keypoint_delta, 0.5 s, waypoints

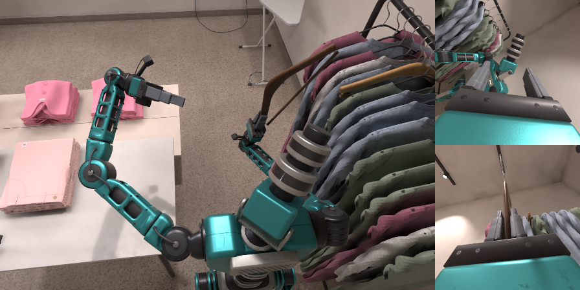R 206 880 766, 22 -97 4, 13 -1 -99, 18. L -113 593 570, 89 -7 -46, -35 -75 -56, 72. Camera 1253, 2 82 57, 100 -2 0

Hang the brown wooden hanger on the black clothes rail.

R537311508626572495621573529 L500500500
